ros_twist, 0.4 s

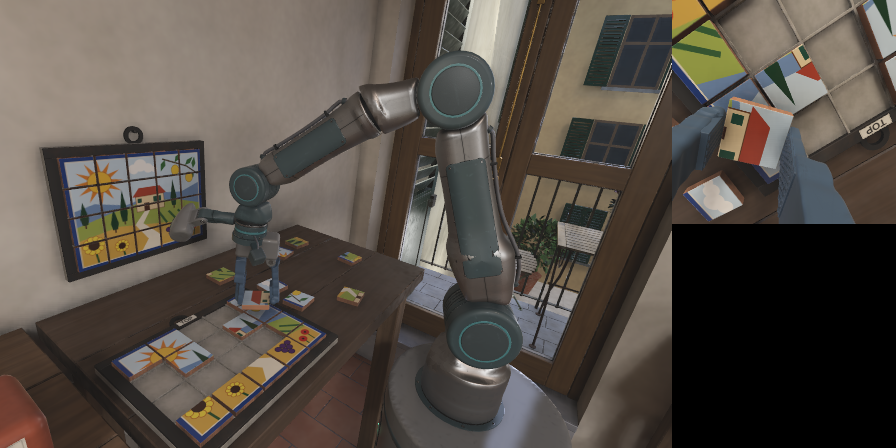R 480 146 916, 6 5 -100, 78 62 8, 55. Base. Camera 27 610 1332, 44 -83 -35, -86 -50 10

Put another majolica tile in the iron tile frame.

twist: {linear: {x: -0.012, y: 0.174, z: -0.006}, angular: {x: -0.02, y: 0.00, z: -1.25}}
gripper: {position: 0.049}
cmd_vel: {linear: {x: 0.000, y: 0.000}, angular: {z: 0.000}}
